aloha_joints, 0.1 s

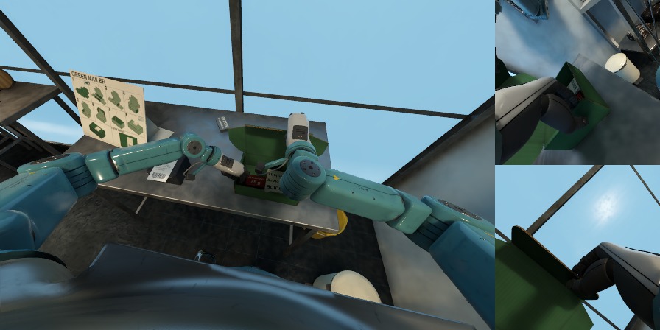R joints 55 23 -78 120 -25 -92 77, 510 -43 261, 71 -1 -70, 70 -1 71, 3, tips 15 35 124, 21 53 126, 4 53 124. L joints 52 45 -72 98 87 -44 -58, 435 114 60, 21 -10 -97, 3 99 -10, 10, tips 15 -32 124, 21 -57 125, 4 -57 125. Torso joints 407. Base. Head 11 53. Camera 111 14 595, 59 11 -80, 19 -98 0
[0.904, 0.786, -1.261, 1.713, 1.522, -0.764, -1.014, 0.10, 0.015, -0.032, 0.124, 0.021, -0.057, 0.125, 0.004, -0.057, 0.125, 0.966, 0.393, -1.354, 2.100, -0.438, -1.613, 1.336, 0.03, 0.015, 0.035, 0.124, 0.021, 0.053, 0.126, 0.004, 0.053, 0.124, 0.407, 0.000, 0.000, 0.000, 0.191, 0.927]

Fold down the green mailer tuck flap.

[0.904, 0.785, -1.261, 1.712, 1.522, -0.764, -1.014, 0.32, 0.015, -0.021, 0.124, 0.021, -0.072, 0.125, 0.004, -0.070, 0.125, 0.966, 0.393, -1.354, 2.100, -0.438, -1.612, 1.336, 0.26, 0.015, 0.024, 0.124, 0.021, 0.068, 0.126, 0.004, 0.067, 0.125, 0.407, 0.000, 0.000, 0.000, 0.190, 0.927]
